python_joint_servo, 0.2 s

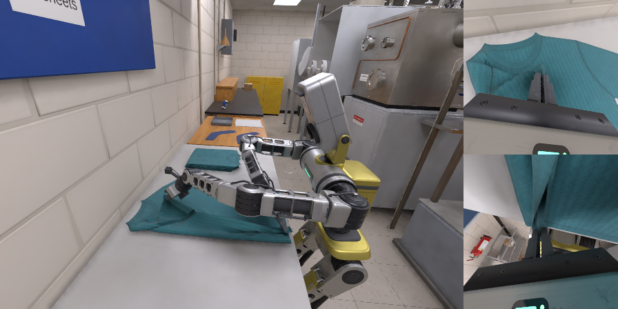R joints 93 7 -101 111 -59 62 -106, 189 82 896, -53 21 -82, 21 -91 -36, 5. L joints 94 5 -105 50 -92 40 -158, 692 -23 931, 59 -33 -73, -48 -87 0, 3. Torso joints 355. Base. Camera 383 753 1501, 4 -91 -41, -100 -6 4
right.servo_j([1.628, 0.125, -1.758, 1.943, -1.028, 1.075, -1.843])
right.gripper.move(0.005)
left.servo_j([1.641, 0.085, -1.838, 0.870, -1.609, 0.705, -2.750])
left.gripper.move(0.003)
torso.move(0.355)
base.move(0.000, 0.000, 0.000)

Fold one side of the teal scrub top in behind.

right.servo_j([1.605, 0.146, -1.763, 1.948, -1.036, 1.069, -1.883])
right.gripper.move(0.007)
left.servo_j([1.591, 0.044, -1.828, 0.809, -1.599, 0.673, -2.820])
left.gripper.move(0.000)
